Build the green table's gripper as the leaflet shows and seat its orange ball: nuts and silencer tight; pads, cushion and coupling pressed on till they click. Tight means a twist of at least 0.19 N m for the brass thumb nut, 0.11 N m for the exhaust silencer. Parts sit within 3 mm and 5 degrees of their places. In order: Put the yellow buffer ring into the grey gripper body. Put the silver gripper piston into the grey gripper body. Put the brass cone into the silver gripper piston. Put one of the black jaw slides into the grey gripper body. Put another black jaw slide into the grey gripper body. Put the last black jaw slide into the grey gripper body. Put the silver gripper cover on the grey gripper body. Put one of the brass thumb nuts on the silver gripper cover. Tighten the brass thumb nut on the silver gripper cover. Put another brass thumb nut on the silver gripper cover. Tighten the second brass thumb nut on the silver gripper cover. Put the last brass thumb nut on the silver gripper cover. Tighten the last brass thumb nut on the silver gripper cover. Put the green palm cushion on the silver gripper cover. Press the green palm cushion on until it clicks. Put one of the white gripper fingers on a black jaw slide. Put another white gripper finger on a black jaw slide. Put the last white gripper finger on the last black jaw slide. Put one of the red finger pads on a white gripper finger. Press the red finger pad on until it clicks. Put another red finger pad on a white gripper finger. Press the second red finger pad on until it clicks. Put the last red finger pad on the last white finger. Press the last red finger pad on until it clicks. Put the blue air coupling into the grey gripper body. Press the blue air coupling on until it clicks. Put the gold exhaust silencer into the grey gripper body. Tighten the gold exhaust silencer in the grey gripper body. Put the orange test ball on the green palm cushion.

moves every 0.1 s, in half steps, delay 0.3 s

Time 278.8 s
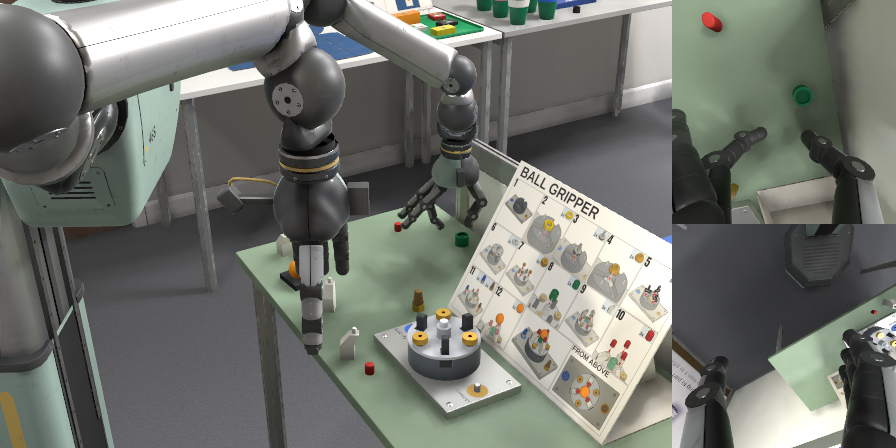C527 R488623449501600500506500600126t500425645i523574647m500574647r477574647e439543394 L552704644499600500600501508038t500529645i523398629m500473647r477398629e489591642

hold
L498496498500500498500
hold
L498498500
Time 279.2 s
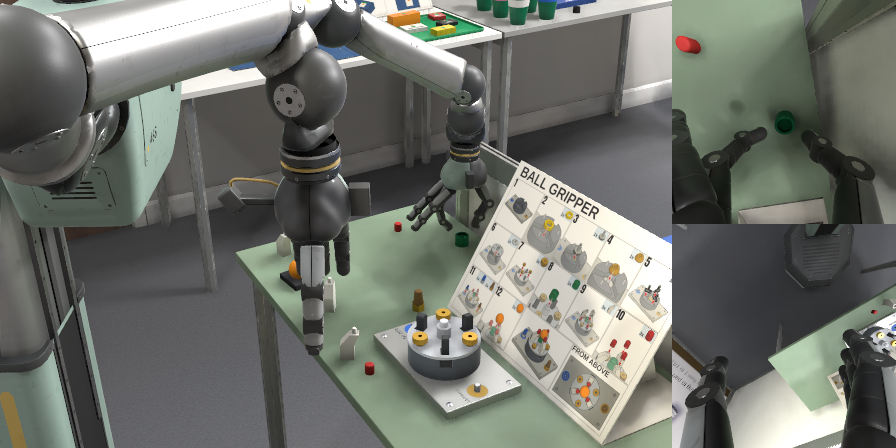C527 R489624449500600500506500600126t500425645i523574647m500574647r477574647e439543394 L556709651500600500599500511038t500529645i523398629m500473647r477398629e493597636

L498508500
L496524500
L496532498
L496530498
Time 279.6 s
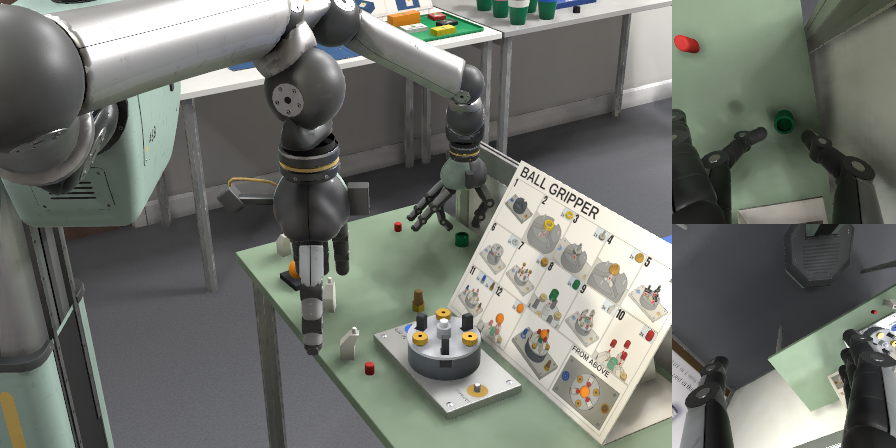C527 R489623449501600500506500600126t500425645i523574647m500574647r477574647e439543394 L556709651500600500599500511038t500529645i523398629m500473647r477398629e493597636

L496520500
hold
hold
L498498498
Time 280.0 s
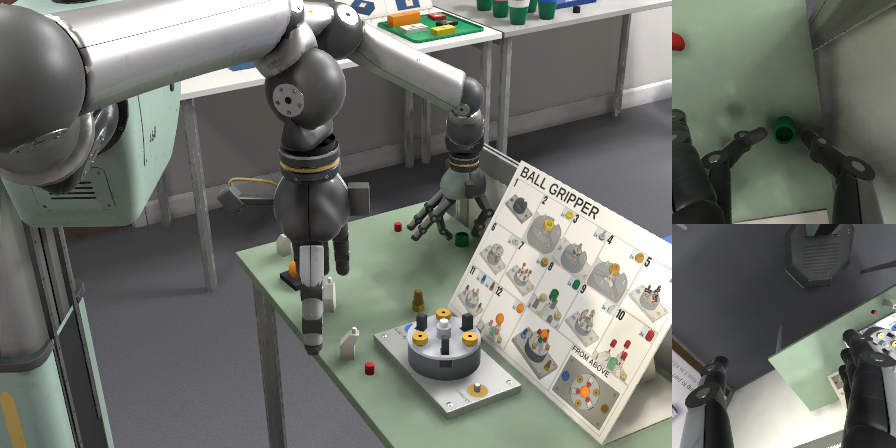C527 R489623449500600500506500600126t500425645i523574647m500574647r477574647e439543394 L556716651500600500599500511038t500529645i523398629m500473647r477398629e494602633

hold
Lt500498500m500502500
Lt500495500m500505500
hold
